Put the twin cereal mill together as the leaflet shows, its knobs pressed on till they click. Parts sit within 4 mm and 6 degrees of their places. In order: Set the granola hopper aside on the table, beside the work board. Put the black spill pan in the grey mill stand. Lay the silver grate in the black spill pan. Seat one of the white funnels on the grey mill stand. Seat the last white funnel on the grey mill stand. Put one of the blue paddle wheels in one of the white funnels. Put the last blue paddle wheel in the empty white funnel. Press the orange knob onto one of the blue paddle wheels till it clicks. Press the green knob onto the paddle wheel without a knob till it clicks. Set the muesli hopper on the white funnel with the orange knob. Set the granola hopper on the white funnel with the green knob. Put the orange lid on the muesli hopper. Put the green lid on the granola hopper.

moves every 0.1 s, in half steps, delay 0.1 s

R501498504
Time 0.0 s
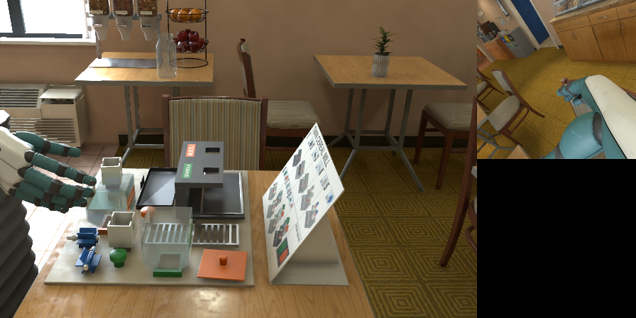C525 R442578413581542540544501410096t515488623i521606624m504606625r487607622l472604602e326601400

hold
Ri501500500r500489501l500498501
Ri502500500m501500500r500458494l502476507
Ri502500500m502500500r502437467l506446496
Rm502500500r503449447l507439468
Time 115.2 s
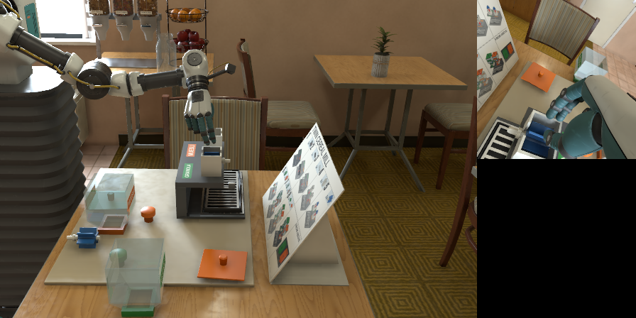C525 R481626564521598493494495400017t515532624i524562625m506565626r490541565l478540558e394598598

R436510414515510508500m500498500
R432518409516510505500l500499501
R431524413515510506500
R432524415515508508500
R429524418515506508500
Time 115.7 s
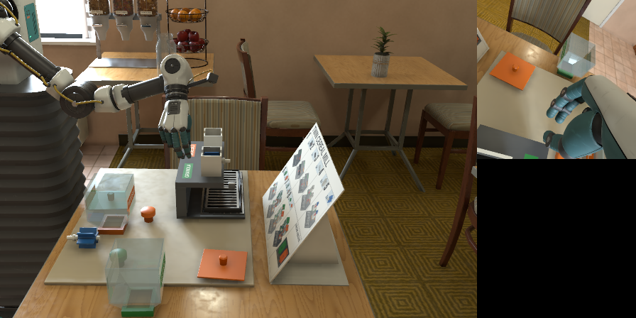C525 R464632542515599506486508401017t515531624i524562625m506563626r490541566l479539560e386608580

R428524421515504508500
R423528424513502506500
R419528428513500506500
R415530433511498507500
R412530438511494509500
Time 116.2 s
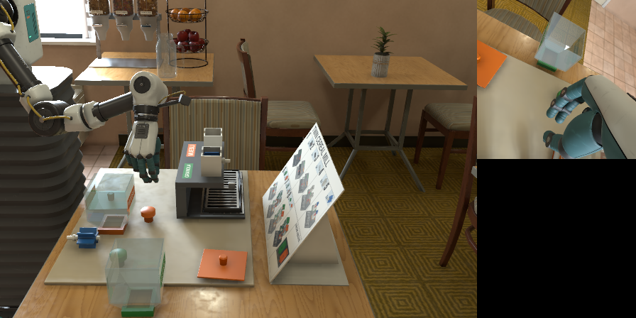C525 R444640523510598517484519403017t515531624i524562625m506563626r490541566l479539560e370615558

R411534447514490510500
R407536455514486512500
R403538467514482517500
R402538477514478518500
R407536486514476518500
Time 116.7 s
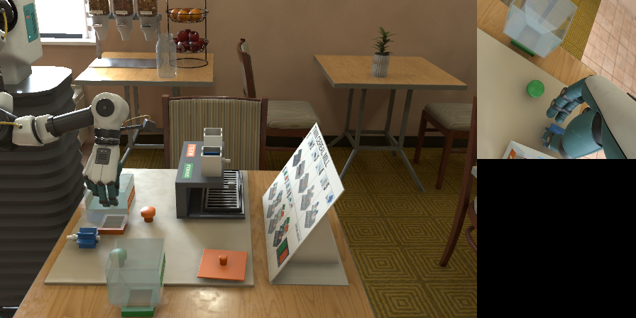C525 R420650512495595529494529405017t515531624i524562625m506563626r490541566l479539560e345612535

R416534494514478517500
R434528498511482513500
R454518502508488510500
R477508501504494507500
hold
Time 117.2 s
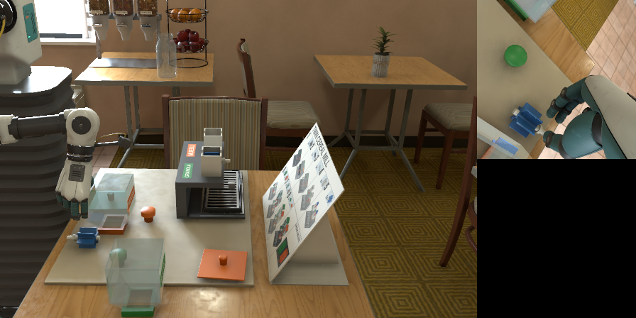C525 R404656512480591536504537407017t515531624i524562625m506563626r490541566l479539560e331603524

hold
hold
hold
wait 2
R501498504
hold
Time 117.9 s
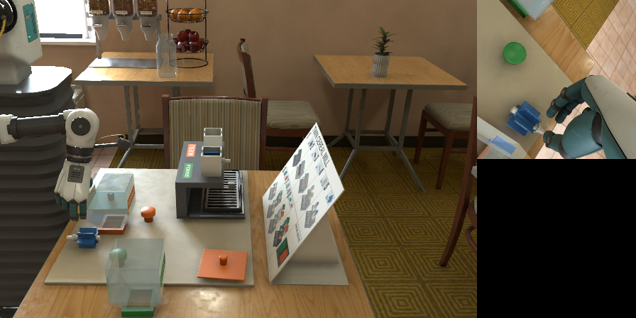C525 R404657512480591536504537407017t515531624i524562625m506563626r490541566l479539560e331604524

hold
hold
R500522500500498500500
R502548499
R501564502
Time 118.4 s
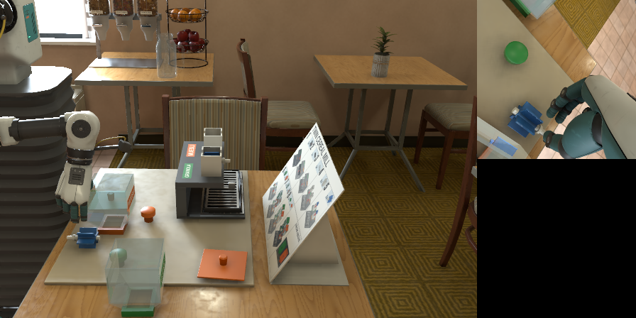C525 R404662511479591536504538407017t515531624i524562625m506563626r490541566l479539560e332607528

R503562501499500498500
R501552502
R499538503
R499518503
R501506502
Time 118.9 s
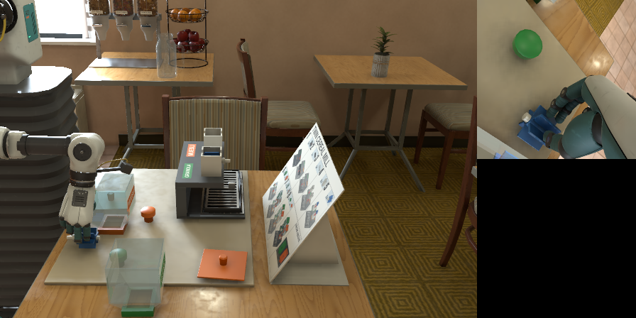C525 R405674512480591536505538407017t515531624i524562625m506563626r490541566l479539560e333614535

hold
Rt500505500i500495500m500494500
hold
Rt500505500i500495500m500494500
Rt500505500i500495500m500494499
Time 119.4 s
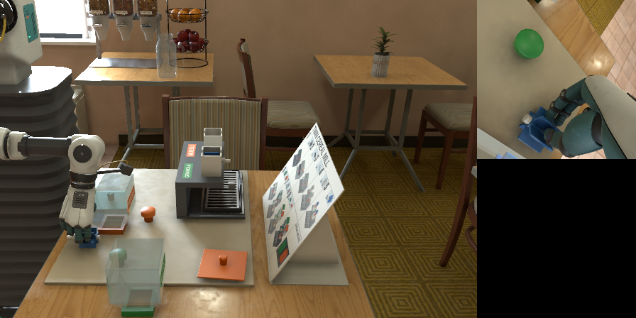C525 R405674512480591536505537407007t515536624i524558625m506557626r490541566l479539560e333614535

Rt500504500i500495500m500494500
Rt500505500i500494500m500495500
Rt501507497i499497498m500497498
Rt503522491i498491496m499491494r500500498l500501498
Rt505534482i496485492m498485490r500500497l501500497
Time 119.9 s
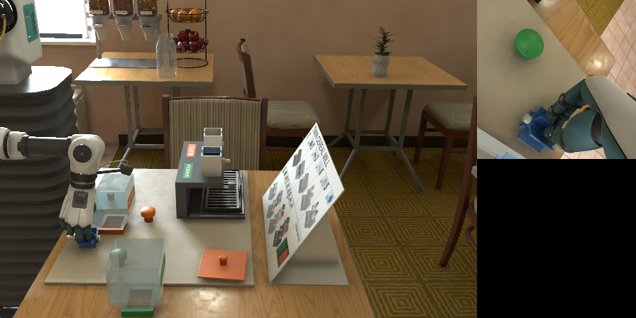C525 R405674512480591536505537407000t515539624i524554625m506553625r490541565l478539559e333614535

Rt505536480i496482491m498483489l501501497
Rm498482489r500500497l501501497
Ri497482491r500500497
Ri499481491l500500498
Rr500500497l500500498
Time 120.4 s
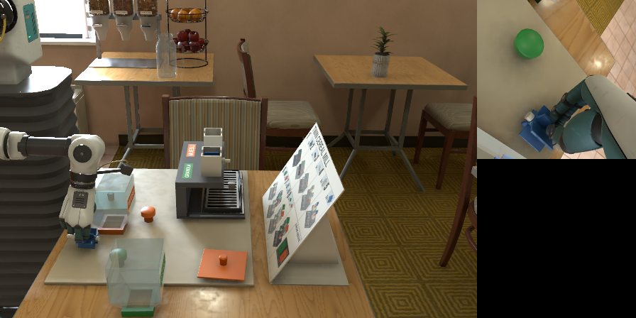C525 R405674512480591536505537407000t514541623i521554625m505553625r490541561l479540555e333614535

hold
R501492502r500501497l500501498
R501470502
R502444499500498500500
R510418492503494501500i496482491r499501499l500501498
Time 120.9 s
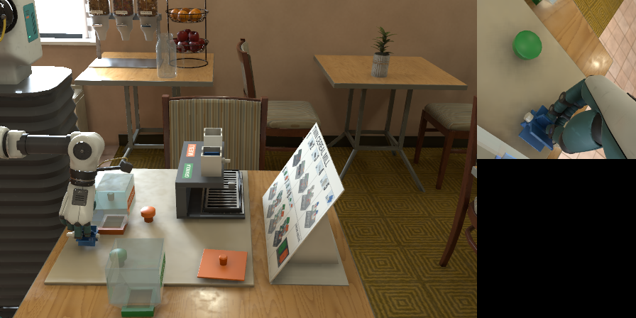C525 R405669511480591536505537407000t515541624i523553625m505553625r490541557l479541552e333612532

R519402487507490502500
R529392484509484501500
R536390488509480501500t504534481r500501499
R541398503510472499500
R543414522510466497500
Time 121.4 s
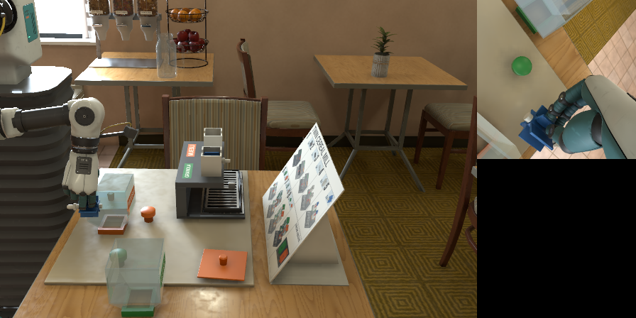C525 R412643509474589538519544412000t515540624i524553625m505553625r490543556l478542551e339598521

R542436537506462494500
R536454547503460491500
R532470553503460491500
R530478553503462489500
R528484554504462488500
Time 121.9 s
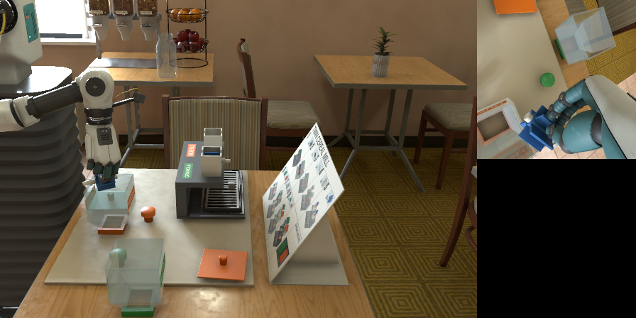C525 R421633519468589531550544426000t515540624i524553625m505553625r490543556l478542550e346602525

R528486552503462489500
R524486549503462489500
R524486547503462489500
R524486547503462489500
R523488545503462489500
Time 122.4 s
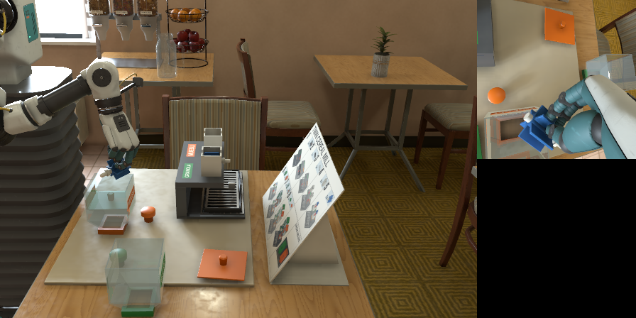C525 R428630531468592522577539449000t515540624i524553625m505553625r490543556l478542550e350607532

R521488544503462489500
R521488544503462489500
R520488542503462489500
R519488540503462489500
R518488541503460489500
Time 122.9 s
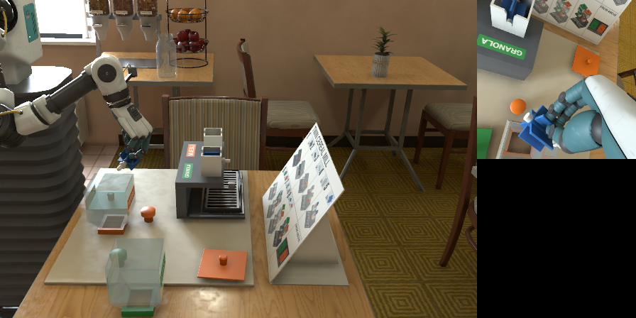C525 R434628541471595513593531479000t515540624i524553625m505553625r490543556l478542550e354610537

R518488541503462489500
R518488541503462489500
R519486540503462489500
R519488540503462489500
R517488539503462489500
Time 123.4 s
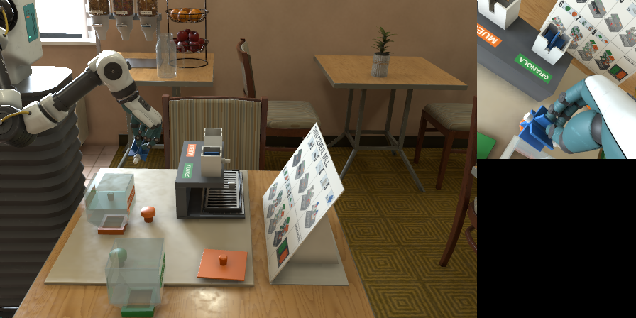C525 R439625551477597506597522512000t515540624i524553625m505553625r490543556l478542550e358612542

R517488539503462489500
R517488539503462489500
R517488539503462489500
R517488539503462489500
R517488539503462489500
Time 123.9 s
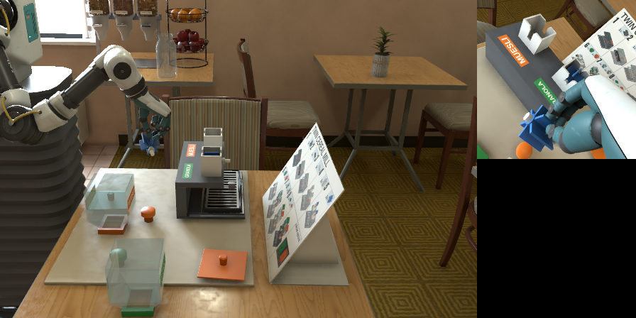C525 R444623560486599502588512545000t515540624i524553625m505553625r490543556l478542550e363613547

R517488539503462489500
R517488539503462489500
R518488541503462489500
R518488541503462489500
R518486542503460489500
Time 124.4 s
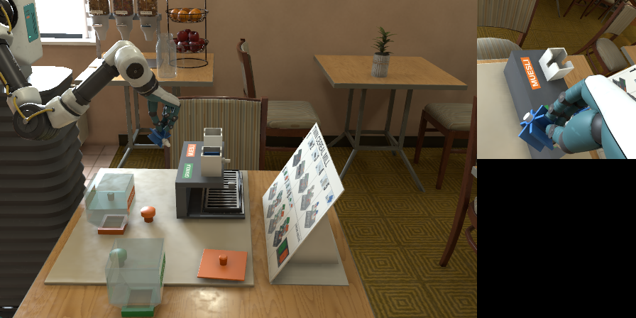C525 R450621569495600500569503573000t515540624i524553625m505553625r490543556l478542550e370613554

R521486544503460489500
R521486544503462489500
R519486546503462489500
R520486548503462489500
R523486549503462489500
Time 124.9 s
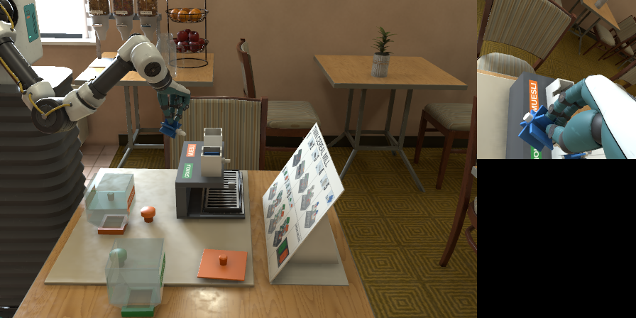C525 R456618581505600503539496592000t515540624i524553625m505553625r490543556l478542550e379610564

R524486549503462489500
R526484553503462489500t503534481i495481490m499482489
R529486556503462489500
R543492560502462487500
R557502559502464487500
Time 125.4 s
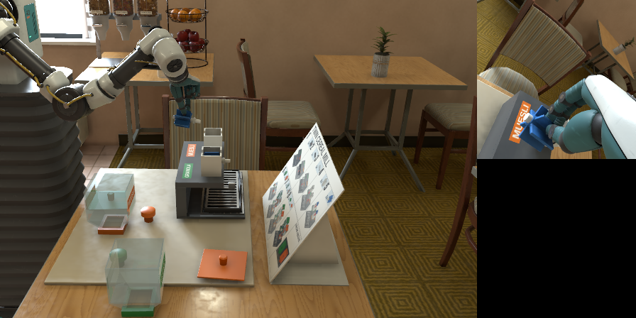C525 R465616594513599508506491599000t515540624i523553625m507553625r490543556l478542550e389603576

R568516553502472487500
R573526541503480489500
R562526530501486489500
R549520520501492491500
R526510508
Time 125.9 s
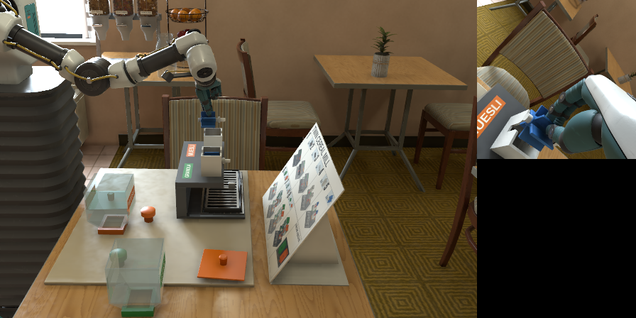C525 R482622604520597513487490599000t515540624i523553625m507553625r490543556l478542550e401587585

R508502504
R499496503499500498500
R496496501i496482491
hold
R497500503500506500500
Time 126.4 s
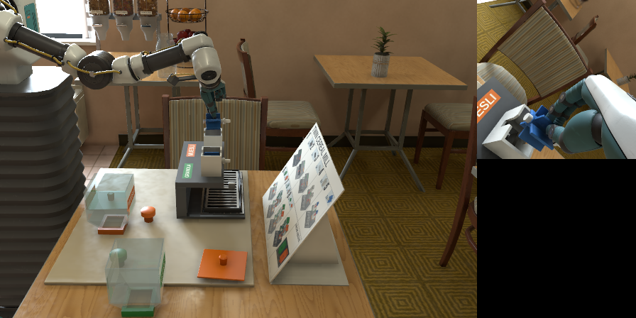C525 R483623604521597513486490599000t514540624i522553625m507553625r490543556l478542550e402585585

R496502506497512499500
R496512506497512499500
R495522504497508499500
R496534501
R497540503500502500500
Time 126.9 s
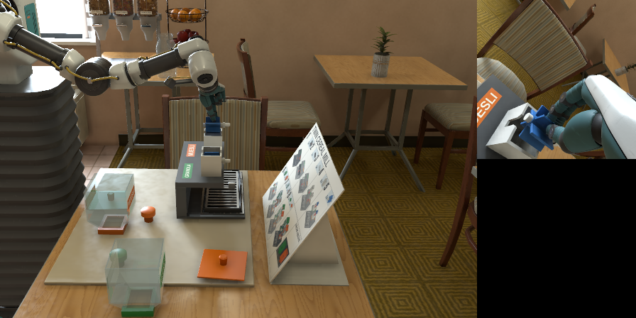C525 R483628605522597510494491599000t514540624i522553625m507553625r490543556l478542550e399591586

R496544501
R496542501
R498534501
R496526501
R497512503
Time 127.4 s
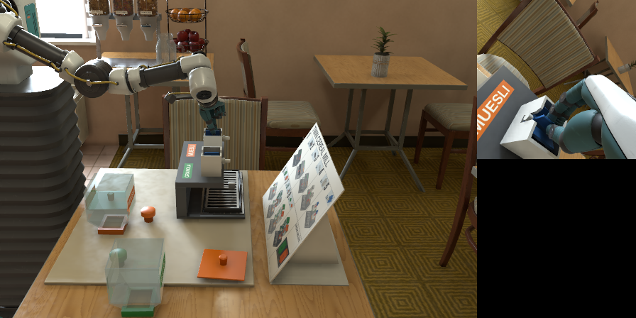C525 R483639604522597510494491599000t514540624i522553625m507553625r490543556l478542550e399592586

R497504503
hold
hold
hold
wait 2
R496494501
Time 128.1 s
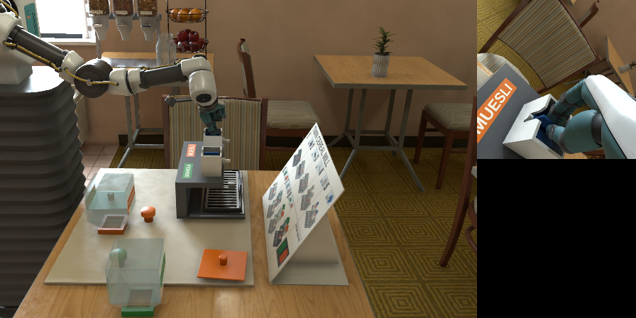C525 R483640605522597510494491599000t514540624i522553625m507553625r490543556l478542550e399592586

hold
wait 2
Rt501522491i499489496m498488494
Rt500504499i500498499m500498499
Rt500498500i500502500m501502500
Rt500497500i499504500m502504500
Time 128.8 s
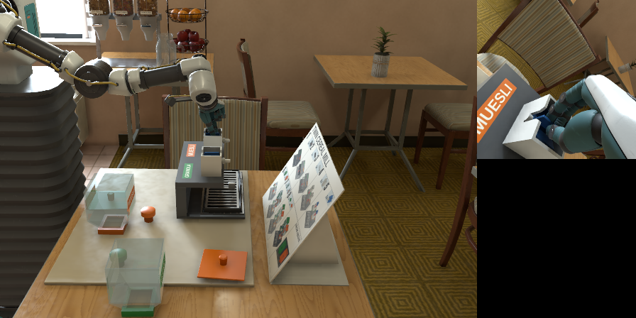C525 R483639605522597510494491599000t514539624i523554625m506554625r490543556l478542550e399592586

Rt500495500i500506500m500506500r500499501l500499501
Rt501495500i500505500m500506500r500497503l501497503
Rt501497500i501503500m500503500r500498506l500499504
Rm500502500r500499504l501498504
R497488503r500500503l500499505
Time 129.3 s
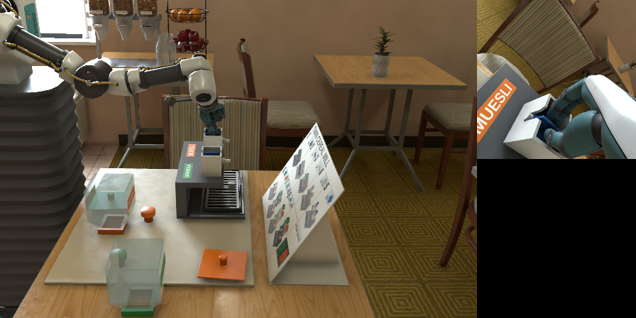C525 R483639604522597510494491599012t515533624i523560625m507560625r490540560l478540554e399592586

R497470503r500500502
R496446501r500500502l500501503
R495424497499504498500r500500502l501500502
R489424491497512499500t500489500i501511500m500510500r500500502
R479454480496524499500t500479500i501521500m500520500r500500502
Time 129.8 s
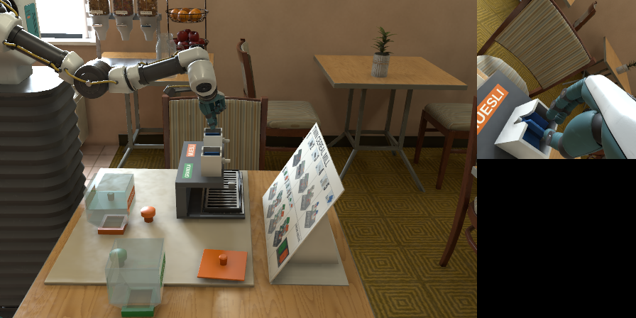C525 R482628604523597509496491600013t515533624i523560625m507561625r490540564l479539559e398593585

R472486471494534500500r500500502
R469506468494538500500t500488500i500511500
R471508470494538500500
R474512471493538498500
R474510473493540498500
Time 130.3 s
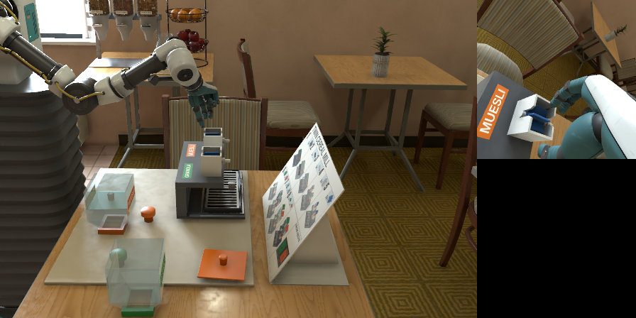C525 R476626596524597497526496596053t515512624i524581625m507581625r490540566l479539559e387608584

R474510473493540498500
R474508473494540500500
R475508475494538500500
R475510476493538498500
R477510476493538498500
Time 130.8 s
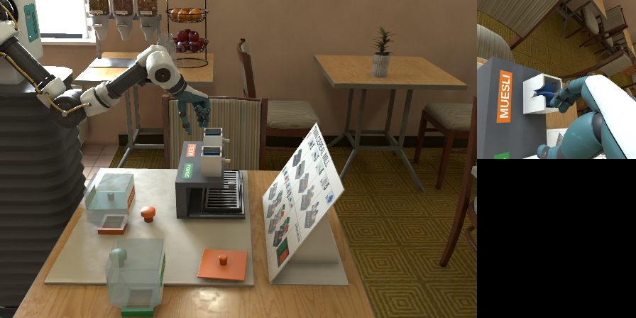C525 R469629588522596484558501581054t515512624i524581625m507581625r490540566l479539559e377617586

R477508476491538499500
R477508476491540499500
R477508476493540498500
R477508476494540500500
R479506475493538498500
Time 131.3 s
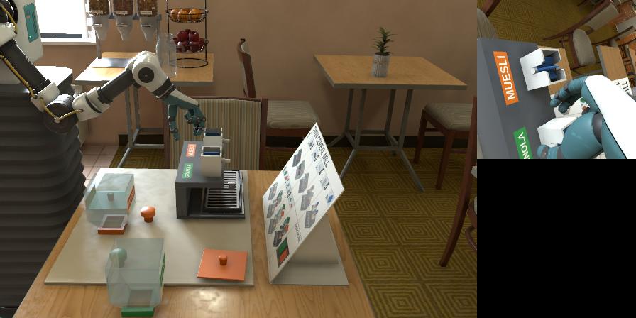C525 R464632580515595471583504556054t515512624i524581625m507581625r490540566l479539559e369621591

R479508475491538499500
R479510475491538499500
R479508475494540500500
R479508475494540500500
R479508473491540499500
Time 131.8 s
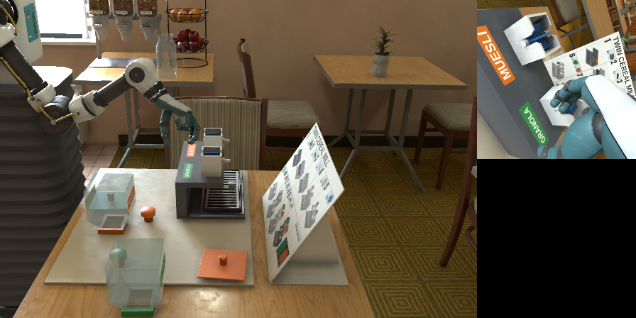C525 R458635573504593463597506524054t515512624i524581625m507581625r490540566l479539559e365624596

R479508473491538499500
R477508474493538498500
R477508474493538498500
R478510471493540498500
R478508471494540500500
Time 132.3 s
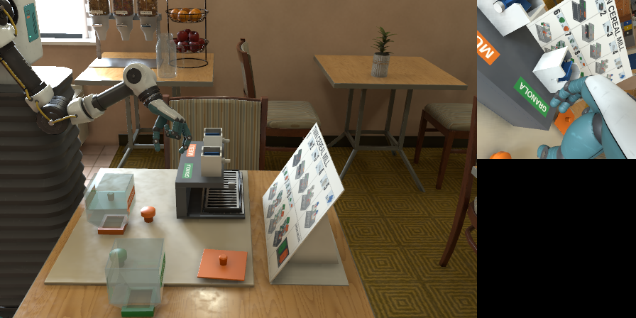C525 R453638566491590458599505489054t515512624i524581625m507581625r490540566l479539559e362625598

R477508470492538501500
R477508468491538499500
R474510466493538498500
R472520467493540498500
R474538466494538500500
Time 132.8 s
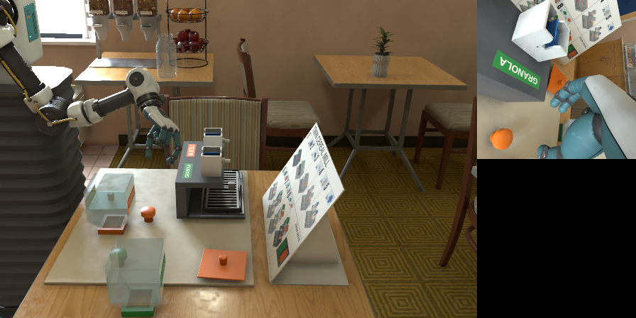C525 R446641557477588459590502456054t515512624i524581625m507581625r490540566l479539559e362625595

R477560470494532500500
R483580480496522499500
R489584491497512499500
R495568497
R498544501500500500500
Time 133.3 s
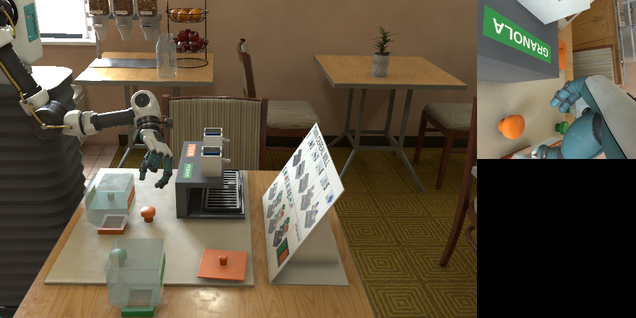C525 R442659551469587461578500438054t515512624i524581625m507581625r490540566l479539559e359627592

R499520503
hold
hold
R497516497
R493538492
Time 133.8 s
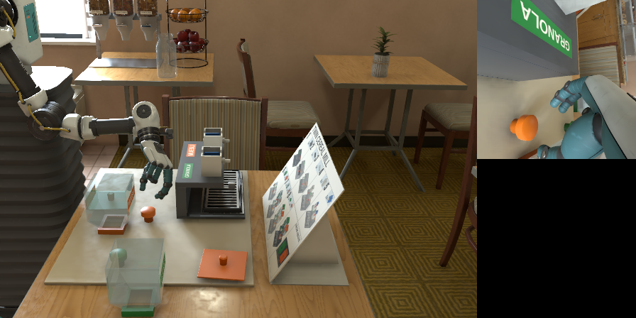C525 R442664551469587461578500438054t515512624i524581625m507581625r490540566l479539559e358627592

R490552489
R491550490
R491542492
R492530494
R495516497
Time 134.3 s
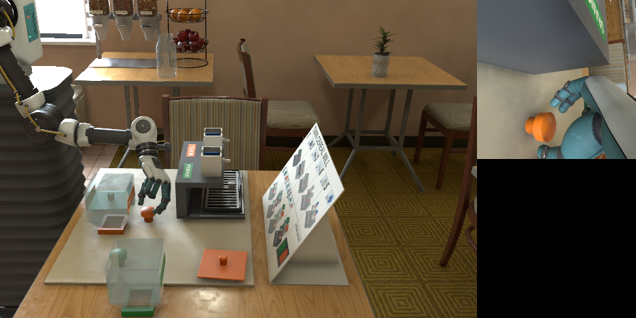C525 R440676548469587461578500438054t515512624i524581625m507581625r490540566l479539559e356628589

hold
hold
Rt500507500i500494500m500494500
Rt500505500i500498500m499498500
Rt501517498i499492500m499493499r500500498l500501499
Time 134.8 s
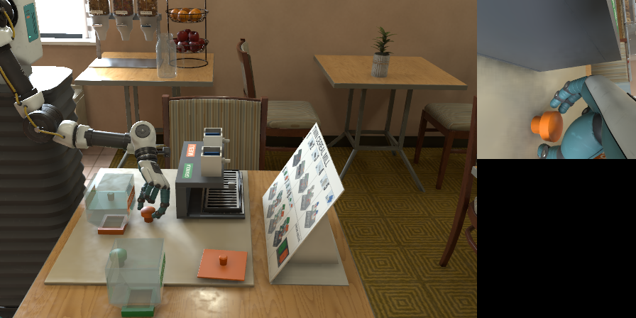C525 R440678548469587461578500438046t515516624i524577625m507577625r490540566l479539559e356628589

Rt500504500i500495500m500495500r500500501l500501500
Rt500503500i500495500r500500501
Rt500506499i500496499m500497499r500500501
Rt502523494i499490498m500492497r500500497l500500498
Rt504536487i498484496m499486495
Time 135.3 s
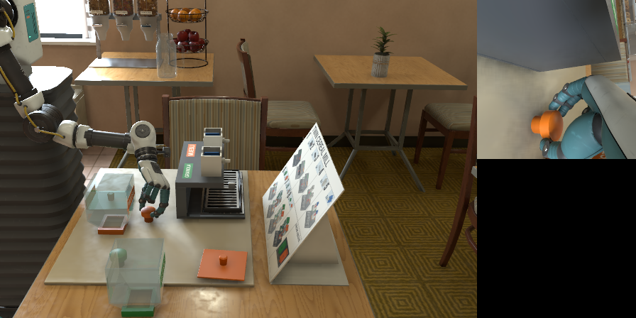C525 R440678548469587461578500438036t515522624i524573625m506574625r490540566l479540559e356628589

Rt504536487i498482496m499484495r500500497l501500497
Ri498480495m499483495r500500497l501501498
Rt503533488i498481495r500500497l501501498
Rt503531489i498482495m500485495r500500497l500500498
Rt503528491i498485496m500487496r500500497l500500498
R500492500500498500500t502523493i499487497m500489497l500500498
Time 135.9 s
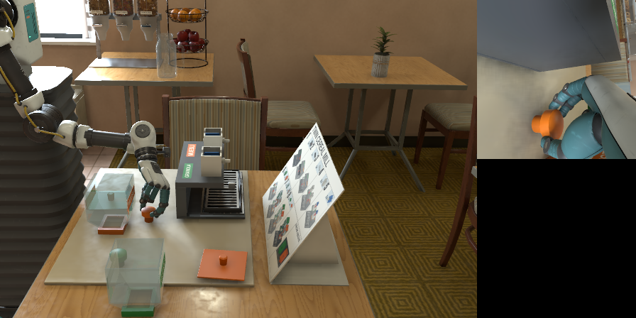C525 R440678548469587461578500438034t515524624i524573625m506573625r490540560l479540555e356628589

R500474500502498499500t502522494i499488498m500490497r500501497l500501498
R501454497506498500500t501521495i499489498m500491498l500501498
R504456492516494499500t501520495
R506472487527488500500t501519495m500492498r499501499l500501498
R507488483534486501500i499490498
